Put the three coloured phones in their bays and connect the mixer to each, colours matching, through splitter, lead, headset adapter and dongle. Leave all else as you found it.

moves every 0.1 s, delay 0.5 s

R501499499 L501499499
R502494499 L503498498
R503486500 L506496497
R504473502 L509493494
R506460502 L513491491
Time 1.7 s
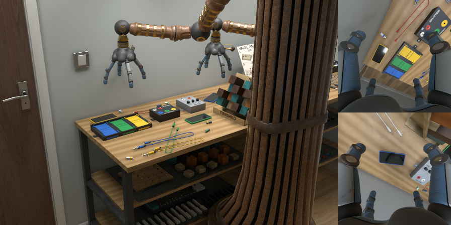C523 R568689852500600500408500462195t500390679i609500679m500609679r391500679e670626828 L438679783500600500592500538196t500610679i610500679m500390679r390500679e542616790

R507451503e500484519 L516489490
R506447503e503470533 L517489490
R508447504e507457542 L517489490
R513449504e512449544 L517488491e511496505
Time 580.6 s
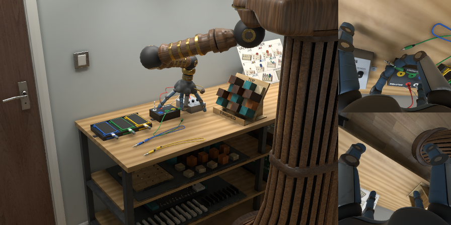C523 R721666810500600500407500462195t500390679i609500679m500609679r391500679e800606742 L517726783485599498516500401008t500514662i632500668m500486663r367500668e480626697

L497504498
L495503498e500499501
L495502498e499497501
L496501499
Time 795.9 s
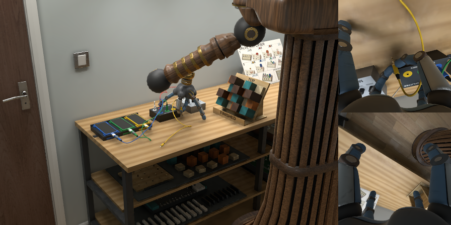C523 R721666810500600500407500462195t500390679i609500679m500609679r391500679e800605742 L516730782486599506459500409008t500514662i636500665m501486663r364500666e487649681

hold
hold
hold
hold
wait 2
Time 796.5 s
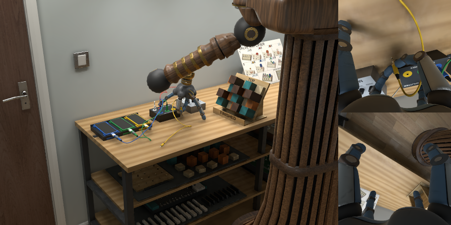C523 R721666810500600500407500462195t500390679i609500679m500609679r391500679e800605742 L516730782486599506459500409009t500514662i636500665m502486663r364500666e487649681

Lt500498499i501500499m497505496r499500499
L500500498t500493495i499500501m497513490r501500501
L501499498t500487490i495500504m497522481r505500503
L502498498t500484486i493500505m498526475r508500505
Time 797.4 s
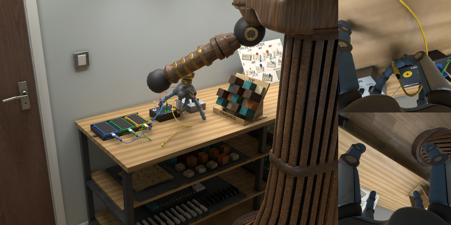C523 R721666811500600500407500462195t500390679i609500679m500609679r391500679e800605742 L516730782486599506459500409006t500513662i635500666m500487661r365500666e487649681

L500484500499499505500
L500484500498498508500i496500502r504500502
L499485501498497510500
L497487501497498510500
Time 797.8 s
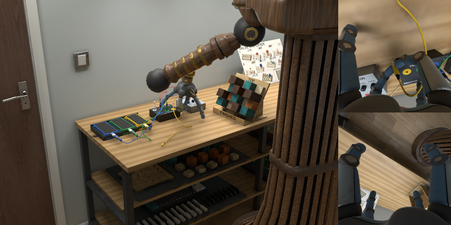C523 R721666810500600500407500462195t500390679i609500679m500609679r391500679e800605742 L517726781486599506459500409006t500513661i625500672m500487661r375500672e487648681

L494490502497498509500
L490495504497499506500
L488499504496499504500e500491515
L487500504496499503500t500483486i499500500m500525478e500491514
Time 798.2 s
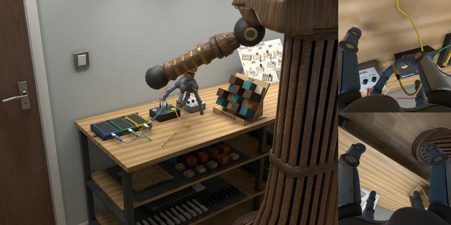C523 R721666810500600500407500462195t500390679i609500679m500609679r391500679e800605742 L517719782479598504461496408006t500513662i619500676m500487661r383500676e486645685

L487500505497499503500
L487501505497499503500
L487501504497499503500
L490502503498500503500
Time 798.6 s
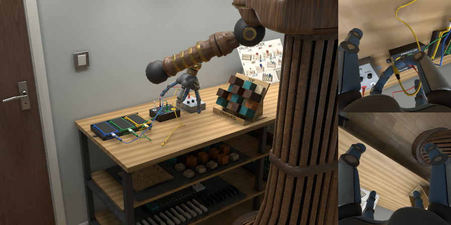C523 R721666811500600500407500462195t500390679i609500679m500609679r391500679e800605742 L514715783467594500465487407006t500513662i617500677m500487661r384500677e486641692

L493503501
L496504500500500501500
L499505499
hold
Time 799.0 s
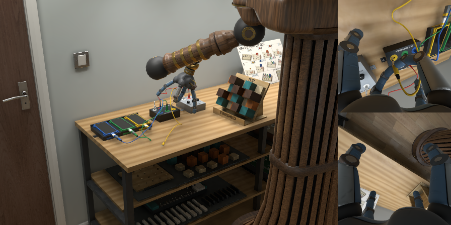C523 R721666810500600500407500462195t500390679i609500679m500609679r391500679e800605742 L508715785462592493467480408006t500512662i615500677m500487662r384500677e486638698

hold
hold
hold
hold
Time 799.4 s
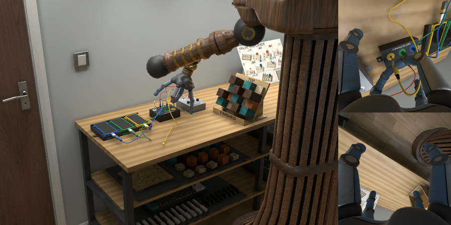C523 R721666810500600500407500462195t500390679i609500679m500609679r391500679e800605742 L505717787460591491468477408006t500512662i615500677m500487662r384500677e487638700

hold
hold
L499501499498500500500
L499502500497500500500
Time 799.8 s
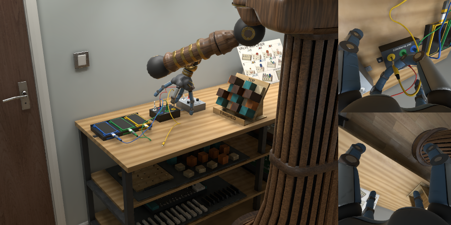C523 R721666810500600500407500462195t500390679i609500679m500609679r391500679e800605742 L505718787460591491468477408006t500512662i615500677m500487662r384500677e487638700

L499502501
L498502500
hold
L499501500
hold
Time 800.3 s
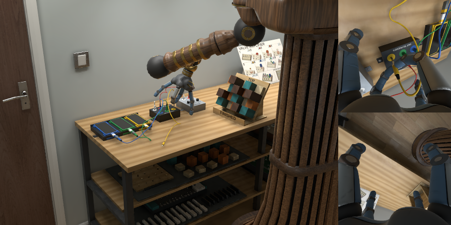C523 R721666810500600500407500462195t500390679i609500679m500609679r391500679e800605742 L505718786460591490468476408006t500512662i615500677m500487662r384500677e487638701

L499501500
hold
hold
hold
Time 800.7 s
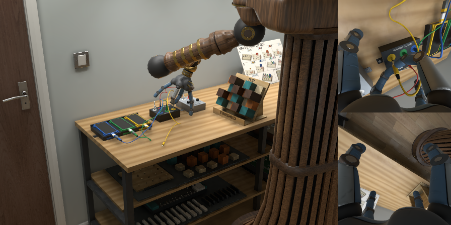C523 R721666811500600500407500462195t500390679i609500679m500609679r391500679e800605742 L504719787460591489468475409006t500512662i615500677m500487662r384500677e488638702

hold
hold
L500500498504500499500
L499499496508500497500
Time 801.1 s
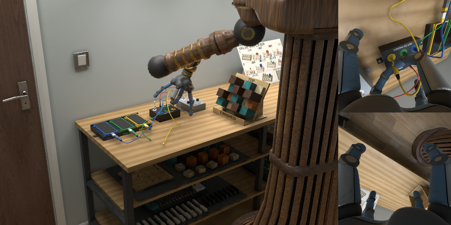C523 R721666810500600500407500462195t500390679i609500679m500609679r391500679e800605742 L504719787460591489468475409006t500512662i615500677m500487662r384500677e488638702

L499499495510500496500
L499500495511500496500
L498501495510500497500
L498501496508500497500
L499500497506500498500e498502487
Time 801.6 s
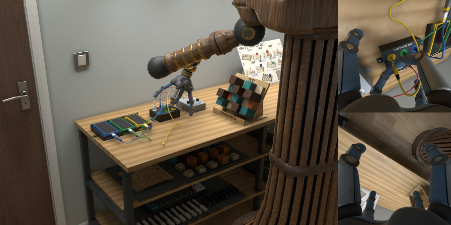C523 R721666811500600500407500462195t500390679i609500679m500609679r391500679e800605742 L504719787461592492468478408006t500512662i615500677m500487662r384500677e487639701

L500500498
hold
hold
hold
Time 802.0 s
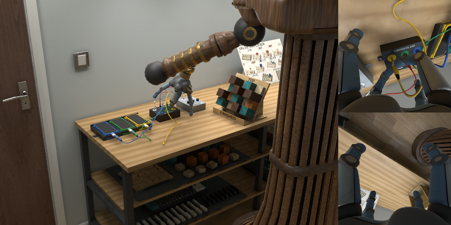C523 R721666810500600500407500462195t500390679i609500679m500609679r391500679e800605742 L504720786466594506467494406006t500512662i615500677m500487662r384500677e485642689

hold
hold
L499501499
L499502499
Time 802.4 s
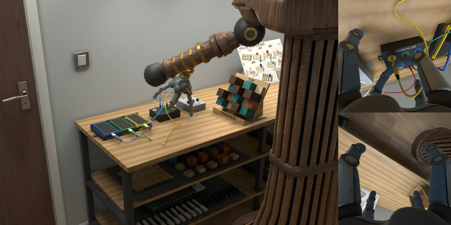C523 R721666810500600500407500462195t500390679i609500679m500609679r391500679e800605742 L504720786467594510467498406006t500512662i615500677m500487662r384500677e484642684

L500503498
L500503498
L500504499
L500504499t500487490m500520484
Lt500495497m500508495
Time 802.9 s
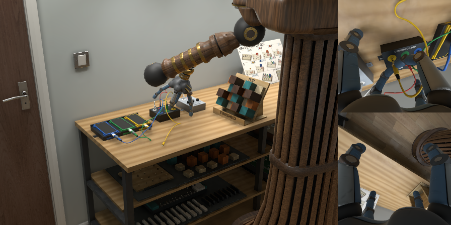C523 R721666810500600500407500462195t500390679i609500679m500609679r391500679e800605742 L504720786467594510467498406006t500512662i615500677m500487662r384500677e484642684

Lt500501500m500500501
Lm500499500
Lt500502500m500498500
Lt500502500m500498500
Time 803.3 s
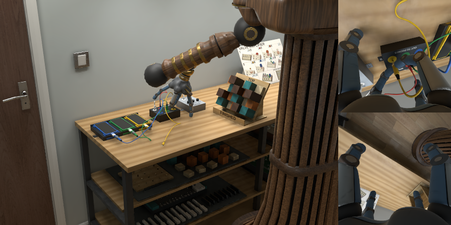C523 R721666810500600500407500462195t500390679i609500679m500609679r391500679e800605742 L504721786467594510467498406006t500512662i615500677m500487662r384500677e485643684

Lt500504500m500496500
hold
Li506500497r494500497
Li516500491r483500491
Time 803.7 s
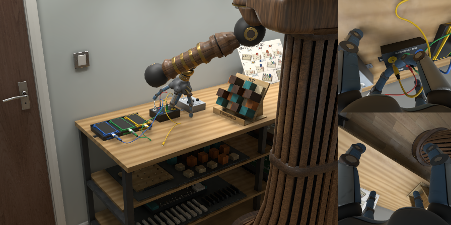C523 R721666810500600500407500462195t500390679i609500679m500609679r391500679e800605742 L504722786467594510467498406008t500514662i615500677m500486662r384500677e485643684

Lt500501501i520500488r480500488
Li520500488m500499501r481500487
L499499499500500499500i516500489r486500489
L499496499499500495500i510500492r490500492
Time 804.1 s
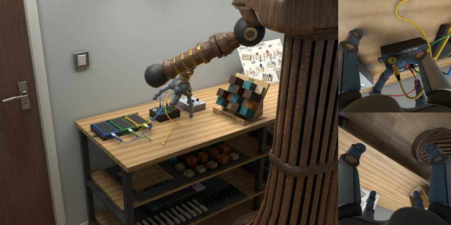C523 R721666810500600500407500462195t500390679i609500679m500609679r391500679e800605742 L504722786467594510467498406016t500518662i615500677m500483662r384500677e485643684

L500492499498500491500r494500495
L500490498497500489500i503500497r496500497
L499490498497500489500i505500496
L499491499497499489500
